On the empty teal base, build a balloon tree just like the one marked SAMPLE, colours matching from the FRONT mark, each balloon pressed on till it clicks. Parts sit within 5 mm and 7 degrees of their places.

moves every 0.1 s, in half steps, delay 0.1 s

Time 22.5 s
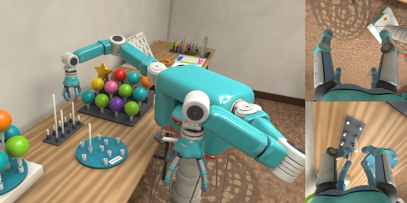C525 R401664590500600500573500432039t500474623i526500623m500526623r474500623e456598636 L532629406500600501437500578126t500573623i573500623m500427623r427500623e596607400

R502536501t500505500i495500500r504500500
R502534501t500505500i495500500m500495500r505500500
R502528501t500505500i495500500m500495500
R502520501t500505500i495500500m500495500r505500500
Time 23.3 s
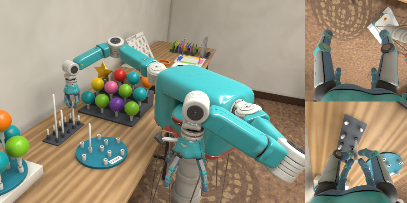C525 R402673590500600500573500432015t500486623i514500624m500515623r484500623e455601635 L531629406500600501437500578126t500573623i573500623m500427623r427500623e596607400

Rt500505500i494500500m500495500r505500500
Rt500505500i494500500m500495500r505500500
R500494500t500505500i494500500m500494500r505500500
R500484500t500500499i498500499m500499499r505500500
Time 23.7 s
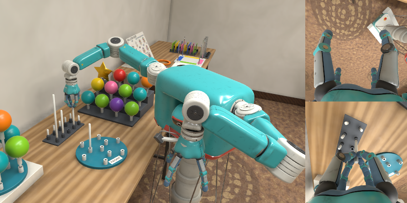C525 R401673590500600500573500432007t500491624i510500625m500511624r489500624e455601635 L531629406500600501437500578126t500573623i573500623m500427623r427500623e596607400

R502474501t500503498i494500497m500494497r504500498
R502462501t500508495i488500493m500488493r510500494
R503458497t500512494i483500490m500484491r514500491
R512466472t500509495i486500492m500487493r512500493
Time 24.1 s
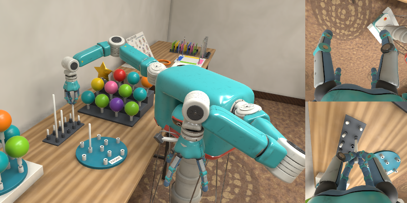C525 R402667590500600500573500432006t500491623i509500624m500510624r490500623e456600636 L531629406500600501437500578126t500573623i573500623m500427623r427500623e596607400

R524478445501498498500t500508496
R539488427501496498500e483496477
R552494421500496500500
R566492428500494500500
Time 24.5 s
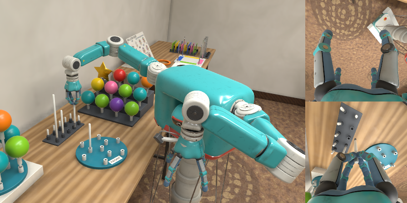C525 R408664577500600500574500433005t500492623i508500624m500510624r490500623e454599633 L531629406500600501437500578126t500573623i573500623m500427623r427500623e596607400

R579490439500494500500
R586486450500494500500
R590484456498494499500
R589484454498494499500i486500492m500486492r512500493
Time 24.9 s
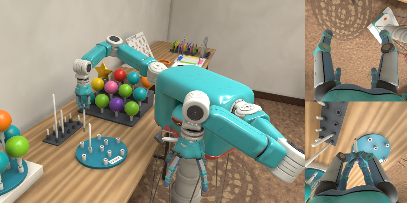C525 R428661563500600500578500437005t500492623i508500624m500510624r490500623e452598630 L531629406500600501437500578126t500573623i573500623m500427623r427500623e596607400

R587484448501494498500
R581488440501494498500e474494459
R575492434500494500500i487500493m500487493r511500494e468494442
R568494429500494500500e464498428
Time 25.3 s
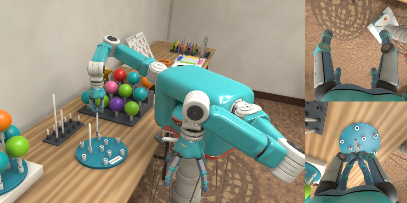C525 R443659551500600500580500440005t500492623i508500624m500510623r490500623e449597624 L531629406500600501437500578126t500573623i573500623m500427623r427500623e596607400

R562496422498494499500
R558502423
R549508430
R532516452
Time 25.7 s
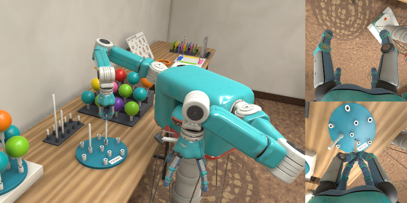C525 R457660534500600500582500443005t500492623i508500624m500510623r490500623e441597607 L531629406500600501437500578126t500573623i573500623m500427623r427500623e596607400

R518520473
R508512490500500500500
hold
hold
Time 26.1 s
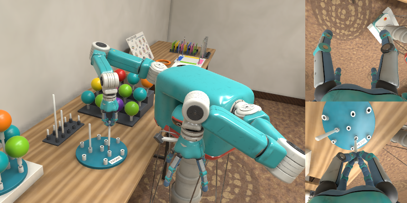C525 R460663529500600500582500443005t500492623i508500624m500510623r490500623e438599597 L531629406500600501437500578126t500573623i573500623m500427623r427500623e596607400

R505504504
R506510506
R505510504
R503510503
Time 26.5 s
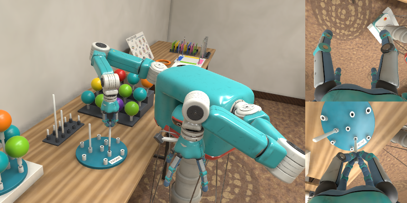C525 R461665530500600500582500443005t500492623i508500624m500510623r490500623e438600597 L531629406500600501437500578126t500573623i573500623m500427623r427500623e596607400

R504514501
R502516501
R500516500
R497518501
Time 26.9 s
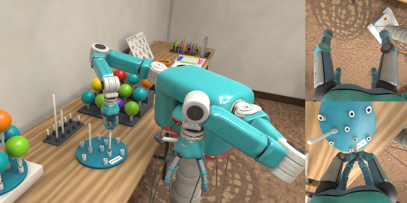C525 R461668530500600500582500443005t500492623i508500624m500510623r490500623e438602597 L531629406500600501437500578126t500573623i573500623m500427623r427500623e596607400

R496518501
R498514499
R500508500
hold
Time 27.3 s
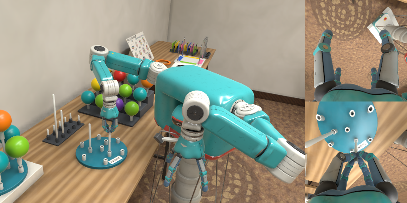C525 R460672529500600500582500443005t500492623i508500624m500510623r490500623e437604596 L531629406500600501437500578126t500573623i573500623m500427623r427500623e596607400

Rt500509495i485500491m501486492r513500492
Rt500510494i484500490m501484491r514500491
R502500501t500508495i487500492m500487493r512500493
Rt500503499i496500498m500496498r504500498
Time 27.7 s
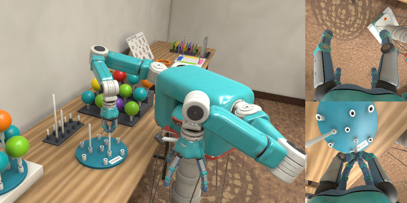C525 R460672529500600500582500443005t500492623i508500623m500510623r490500623e437604596 L531629406500600501437500578126t500573623i573500623m500427623r427500623e596607400

R502498501t500499500i501500500m500501500r499500500
R502496501t500498500i502500500m500502500r498500500
R502492501t500496500i503500500m500503500r497500500
R502480501t500495500i504500500m500504500r496500500
R499466504t500488500i513500500m500511500r488500500
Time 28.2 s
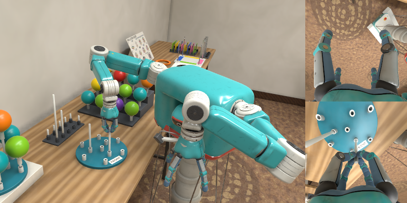C525 R460671529500600500582500443011t500489623i511500624m500513624r487500623e437603596 L531629406500600501437500578126t500573623i573500623m500427623r427500623e596607400

R492452510t500485500i516500500m500514500r486500500e508470518
R482444519t500488500m500511500r489500500
R460452541i508500500
R438468560
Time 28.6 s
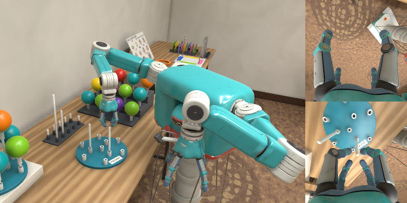C525 R458662531500600500582500443035t500475623i524500624m500524623r476500623e439598600 L531629406500600501437500578126t500573623i573500623m500427623r427500623e596607400

R422482570500494500500
R417492570500488500500
R416498567500480500500
R412502566500472500500
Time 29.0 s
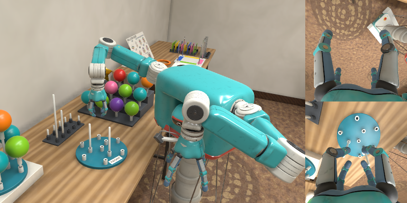C525 R442658545500600500584500446040t500473623i527500624m500526624r474500623e445597617 L531629406500600501437500578126t500573623i573500623m500427623r427500623e596607400

R410506565500468500500
R411508564499468502500
R413510564499468502500
R416514567501468503500
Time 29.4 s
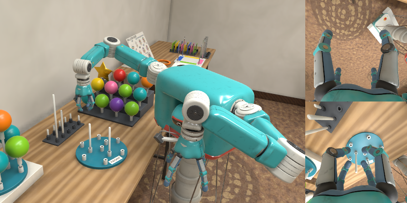C525 R422660560501600500594499466040t500473623i527500624m500526624r474500623e449599627 L531629406500600501437500578126t500573623i573500623m500427623r427500623e596607400

R420520569501468503500
R423524572500468500500
R432532577500468500500e505504508
R443540581499468502500
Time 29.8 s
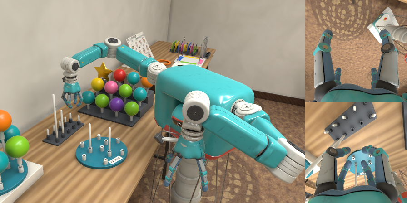C525 R404664575501600500599499490040t500473623i527500624m500526624r474500623e451601629 L531629406500600501437500578126t500573623i573500623m500427623r427500623e597607400

R457546584499470502500
R471556587500474500500
R480560584499482502500
R489562577499490502500
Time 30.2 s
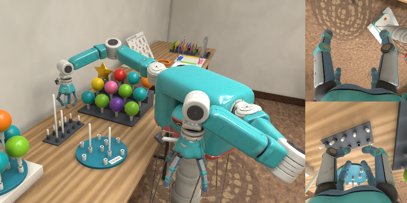C525 R394675594501600500599499512040t500473623i527500624m500526624r474500623e452603632 L531629406500600501437500578126t500573623i573500623m500427623r427500623e596607400

R499556557
R500544534500498500500
R501522515
hold
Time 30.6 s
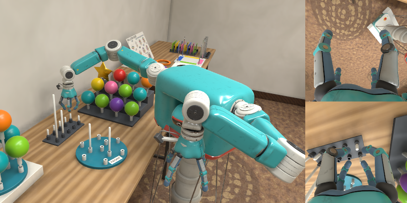C525 R393688606500600500599500517040t500473623i527500624m500526624r474500623e453606634 L531629406500600501437500578126t500573623i573500623m500427623r427500623e596607400

R502498501
hold
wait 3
R501498498
hold
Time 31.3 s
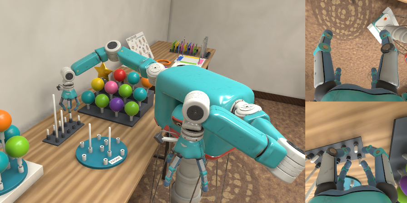C525 R393689607500600500599500517040t500473623i527500624m500526624r474500623e453606634 L531629406500600501437500578126t500573623i573500623m500427623r427500623e596607400

hold
hold
R502514501t500505500i494500499m500494499r504500500
R504530501
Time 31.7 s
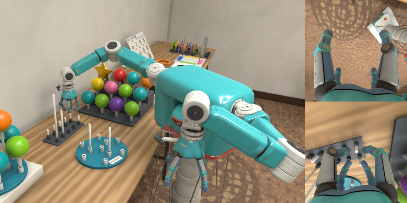C525 R393689607500600500599500517040t500473623i527500624m500526624r474500623e453606634 L531629406500600501437500578126t500573623i573500623m500427623r427500623e596607400

R504536501t500505500i494500500m500494500r504500500
R502532501t500505500i495500500m500495500r505500500
R502526501t500505500i495500500m500495500
R501520503t500505500i495500500m500495500r505500500
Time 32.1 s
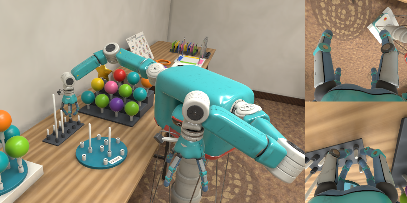C525 R393697607501600500599499517027t500480623i520500623m500520623r479500623e451609633 L531629406500600501437500578126t500573623i573500623m500427623r427500623e596607400

R502510501t500505500i495500500m500495500r505500500
Rt500505500i495500500m500495500r505500500
Rt500505500i494500500m500495500r505500500
Rt500505500i494500500m500495500r505500500
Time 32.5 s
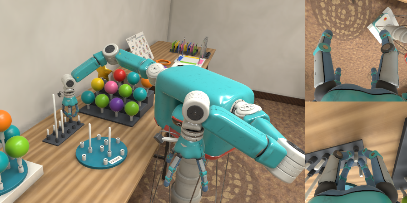C525 R393700607500600500599500517014t500487623i514500623m500514623r484500623e451610632 L531629406500600501437500578126t500573623i573500623m500427623r427500623e596607400

Rt500505500i494500500m500495500r505500500
Rt500505500i494500500m500494500r505500500
R500494500t500500499i499500500m500494500r505500500
R500484500t500500499i499500499m500499499r505500500
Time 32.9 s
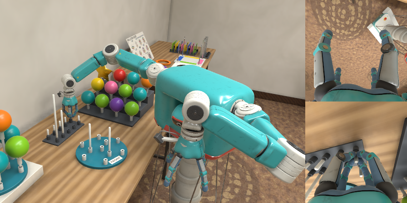C525 R393699607500600500599500517007t500490624i511500625m500510624r489500623e451610632 L531629406500600501437500578126t500573623i573500623m500427623r427500623e596607400

R500474500t500503498i496500498m500496498r502500499
R502462501t500509497i489500495m500491495r507500496
R506456496t500512495i484500492m500485492r512500493
R523460472t500510495r512500493
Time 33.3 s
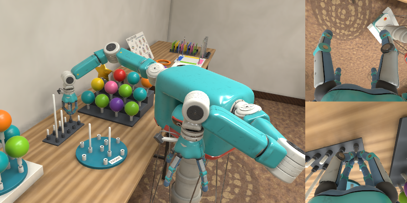C525 R393693607500600500599500517006t500490624i510500624m500509624r490500623e452608633 L531629406500600501437500578126t500573623i573500623m500427623r427500623e596607400

R541470445
R552476427r512500493
R559480419t500510495
R562484418
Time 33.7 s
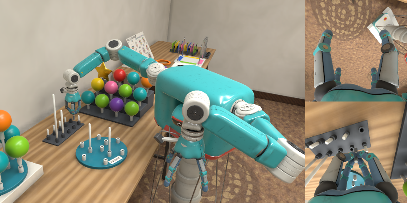C525 R402688594500600500599500517005t500491624i509500624m500509624r491500623e454605635 L531629406500600501437500578126t500573623i573500623m500427623r427500623e596607400

R563486421e492492487
R569488433500498500500
R575490446
R584494456
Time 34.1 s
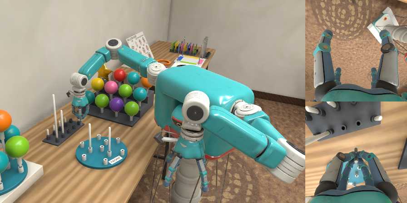C525 R419685576500600500598500517005t500491624i509500624m500509624r491500623e453603633 L531629406500600501437500578126t500573623i573500623m500427623r427500623e596607400

R590498456
R588502455
R581508459
R556516474
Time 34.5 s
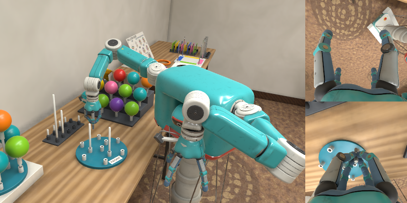C525 R437686566500600500598500518005t500491624i509500624m500509624r491500623e451604631 L531629406500600501437500578126t500573623i573500623m500427623r427500623e596607400

R531522486
R513516494
hold
hold
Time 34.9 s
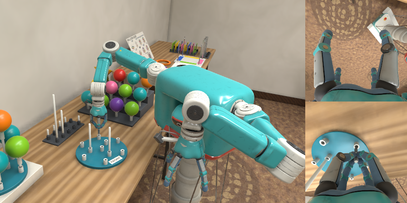C525 R441690564500600500598500517005t500491624i509500624m500509624r491500623e449606629 L531629406500600501437500578126t500573623i573500623m500427623r427500623e596607400

hold
hold
R501502504
R500506506
R501508504
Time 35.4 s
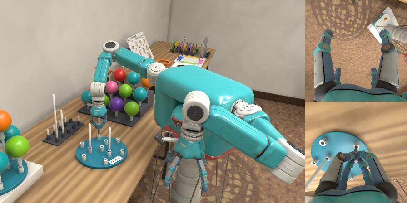C525 R441690565500600500598500517005t500491624i509500624m500509624r491500623e450606630 L531629406500600501437500578126t500573623i573500623m500427623r427500623e596607400

R499510502
R500514500
R502516501
R502516501
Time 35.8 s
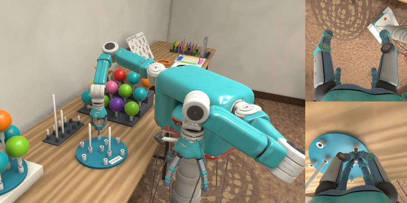C525 R441694565500600500598500517005t500491624i509500624m500509624r491500623e449607629 L531629406500600501437500578126t500573623i573500623m500427623r427500623e596607400

R500518500
R500518500
R502514501
R502508501
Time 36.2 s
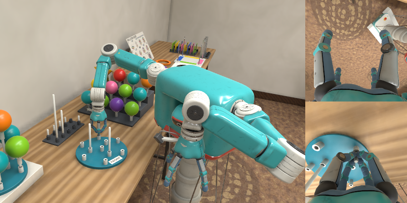C525 R441698565500600500598500518005t500491624i509500624m500509624r491500623e448609628 L531629406500600501437500578126t500573623i573500623m500427623r427500623e596607400

hold
Rt500510494m501485492r513500492
Rt500511494i484500491m501484491r515500491
Rt500509495i487500493m501487493r512500493
R502498501t500503499i495500498m500495498r504500498
Rt500499500i501500500m500501500r499500500
R502496501t500498500i502500500m500502500r498500500
R502492501t500497500i503500500m500503500r497500500
